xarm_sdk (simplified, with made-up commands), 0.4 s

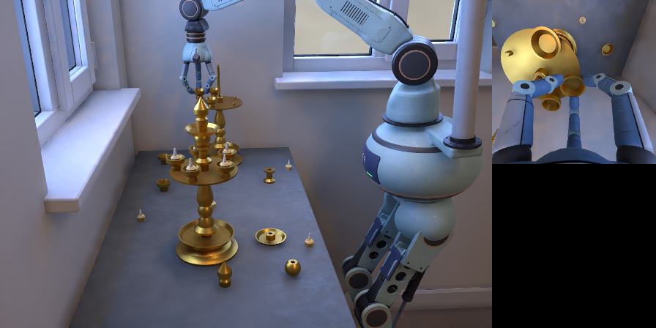R 594 -217 253, -1 -2 -100, 87 -49 1, 36, tips 0 -27 147, 21 13 146, -22 14 146. Base. Camera 525 1345 648, -5 -92 -39, -100 5 -1
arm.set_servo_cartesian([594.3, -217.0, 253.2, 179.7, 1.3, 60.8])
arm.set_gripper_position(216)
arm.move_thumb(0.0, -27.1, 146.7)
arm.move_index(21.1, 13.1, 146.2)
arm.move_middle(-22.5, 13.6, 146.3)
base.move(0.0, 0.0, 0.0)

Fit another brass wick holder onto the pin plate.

arm.set_servo_cartesian([593.3, -219.1, 247.5, 179.7, 0.2, 60.8])
arm.set_gripper_position(127)
arm.move_thumb(0.0, -15.7, 141.9)
arm.move_index(8.8, 3.7, 140.2)
arm.move_middle(-10.3, 4.1, 141.1)
